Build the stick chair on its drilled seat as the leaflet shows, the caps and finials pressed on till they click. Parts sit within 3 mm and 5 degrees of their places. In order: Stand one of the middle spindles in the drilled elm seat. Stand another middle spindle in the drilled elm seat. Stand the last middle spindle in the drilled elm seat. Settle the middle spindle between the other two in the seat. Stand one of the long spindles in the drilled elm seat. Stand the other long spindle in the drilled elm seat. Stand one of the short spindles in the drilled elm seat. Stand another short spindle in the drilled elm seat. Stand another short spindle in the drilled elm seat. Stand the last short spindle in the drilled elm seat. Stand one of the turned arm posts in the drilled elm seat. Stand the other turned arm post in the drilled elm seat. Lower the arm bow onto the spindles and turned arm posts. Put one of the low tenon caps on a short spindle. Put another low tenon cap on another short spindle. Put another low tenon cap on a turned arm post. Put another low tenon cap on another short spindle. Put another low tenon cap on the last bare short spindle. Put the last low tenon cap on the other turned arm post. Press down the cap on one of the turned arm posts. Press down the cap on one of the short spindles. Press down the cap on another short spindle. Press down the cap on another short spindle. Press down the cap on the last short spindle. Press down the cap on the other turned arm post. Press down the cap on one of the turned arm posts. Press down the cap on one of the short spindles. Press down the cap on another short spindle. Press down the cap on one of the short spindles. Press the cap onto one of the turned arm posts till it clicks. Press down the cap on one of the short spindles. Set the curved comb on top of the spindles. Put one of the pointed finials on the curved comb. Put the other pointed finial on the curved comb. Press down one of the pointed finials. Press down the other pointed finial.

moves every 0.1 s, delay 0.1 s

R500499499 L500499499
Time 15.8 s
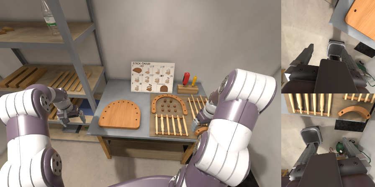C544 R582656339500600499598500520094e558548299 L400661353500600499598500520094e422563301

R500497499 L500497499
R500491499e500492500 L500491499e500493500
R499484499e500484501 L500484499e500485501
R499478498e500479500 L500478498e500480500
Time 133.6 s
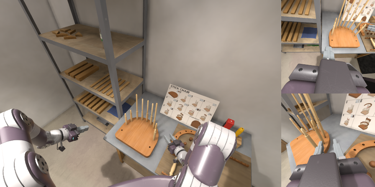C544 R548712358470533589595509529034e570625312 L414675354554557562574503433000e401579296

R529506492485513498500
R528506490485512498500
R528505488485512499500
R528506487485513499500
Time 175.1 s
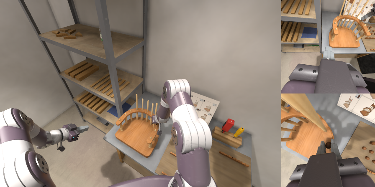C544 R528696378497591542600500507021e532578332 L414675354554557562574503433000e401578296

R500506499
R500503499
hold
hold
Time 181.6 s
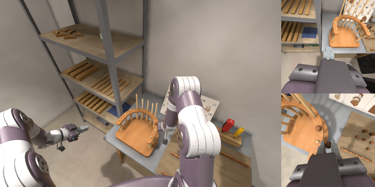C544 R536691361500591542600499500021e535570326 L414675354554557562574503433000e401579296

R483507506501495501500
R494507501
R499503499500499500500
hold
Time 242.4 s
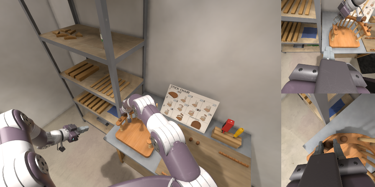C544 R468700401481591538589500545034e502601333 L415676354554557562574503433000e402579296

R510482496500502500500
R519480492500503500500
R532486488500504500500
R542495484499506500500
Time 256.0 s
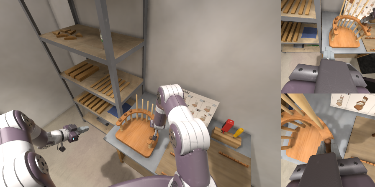C544 R528701374507587548599499488021e527583331 L414677354554557562574503433000e401580296

R500489499496500501500
R500488499
R501490499
R501494499
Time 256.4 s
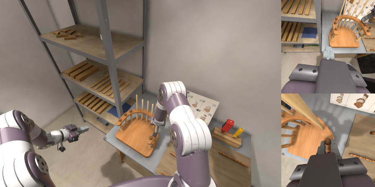C544 R528697375505591542599500488021e528578330 L414677354554557562574503433000e401580296

hold
hold
hold
hold
R501503499
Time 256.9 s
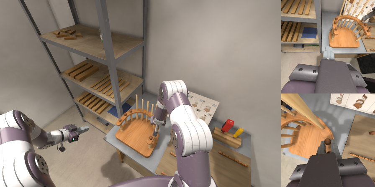C544 R528696374505591542599500488021e528577329 L414677354554557562574503433000e401580296

R501507499
R501509499
R501509499
R501509499
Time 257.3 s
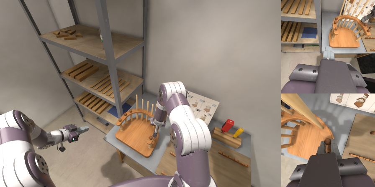C544 R528699374505591542599500488021e528580331 L414677354554557562574503433000e401580296

R501508499
R500505499
R500501499
hold
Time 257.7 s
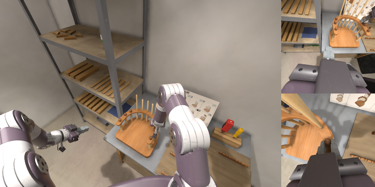C544 R528702375505590542599500488021e528583332 L414677354554557562574503433000e401580296

hold
hold
R501501499499500500513
hold
hold
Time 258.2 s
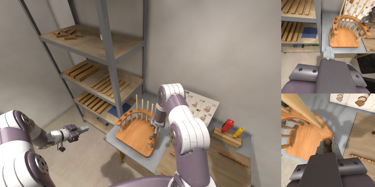C544 R528702375505591542599500488034e528583332 L414677354554557562574503433000e401580296

hold
R501499499
R501492499
R501485499
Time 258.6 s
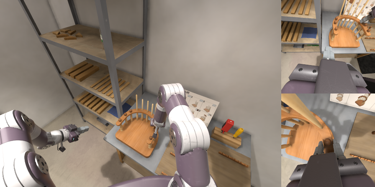C544 R528702375505591542599500488034e528583332 L414677354554557562574503433000e401580296

R500481498
R500482498
R501489499
hold
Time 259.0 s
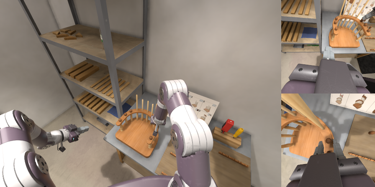C544 R528694375505591542599500488034e528576329 L414677354554557562574503433000e401580296

hold
hold
R501499502501500500466
R501498506
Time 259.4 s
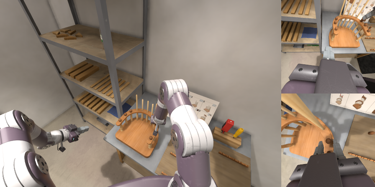C544 R528694375505591542599500488029e528576329 L414677354554557562574503433000e401580296

R501498509500500500500
R501499509
R502501506
R502504502
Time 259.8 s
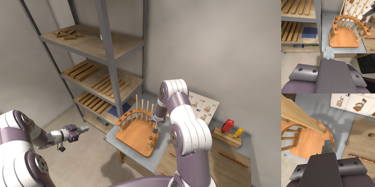C544 R528694379505591542599500488000e528577330 L414677354554557562574503433000e401580296

R501509499
R501512498
R501511498
R501514496
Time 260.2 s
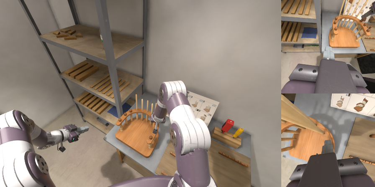C544 R529697380506590543599500488000e529579332 L414677354554557562574503433000e402580297

R501510497
R502504497
R502496500
R502489501
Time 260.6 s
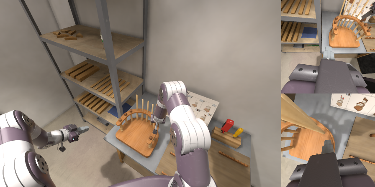C544 R529697379506590542599500488000e529579332 L414677355554557562574503433000e402581297

R501488500
hold
hold
hold
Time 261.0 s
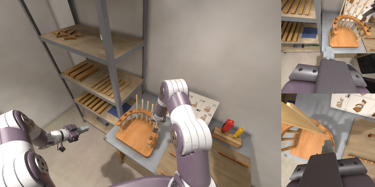C544 R529693379505591542599500488000e529576330 L414676354554557562574503433000e401580296

hold
hold
hold
R501499499
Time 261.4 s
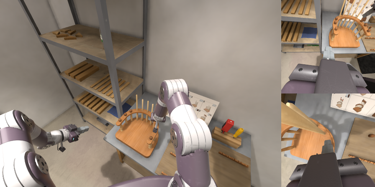C544 R529694379505591542599500488000e529576330 L414677354554557562574503433000e401580296

hold
hold
R501500500
hold
R497499500500499502534
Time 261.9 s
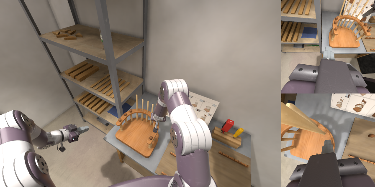C544 R529694379505591542599500488000e529577330 L414677354554557562574503433000e401580296

R490499501499498504500
R478499505498498507500
R463499509497499509500e489510493
R456499511496500508500e483511498
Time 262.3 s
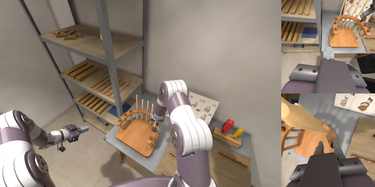C544 R523694381499591541599505490034e528577330 L414677354554557562574503433000e401580296

R455498511496501506500
R453497512497502505500e475506508
R450500513496503504500
R448498514497504502500
